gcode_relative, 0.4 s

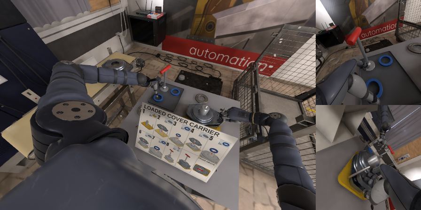R 621 -86 760, 21 27 -94, -22 95 23, 21, tips 13 29 122, 25 66 127, 6 64 126, -10 40 66, -21 39 59. L 547 379 777, 13 -32 -94, -93 -37 -1, 90, tips 15 6 125, 23 -99 125, 7 -99 125, -10 -40 66, -21 -39 60. Base. Head 38 54. Camera 107 44 1357, 46 36 -81, 62 -79 0

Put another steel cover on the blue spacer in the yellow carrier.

T1 G91 G1 X0.0 Y-0.3 Z0.1 A0.0 B0.0 C0.0 S19.0
T1 M100 (thumb) 1.5 1.3 2.0
T1 M100 (index) -0.6 -11.0 -0.2
T2 G91 G1 X-0.6 Y4.3 Z-3.1 A-0.4 B-0.1 C1.6 S90.0
M100 (base) -0.1 0.0 0.1
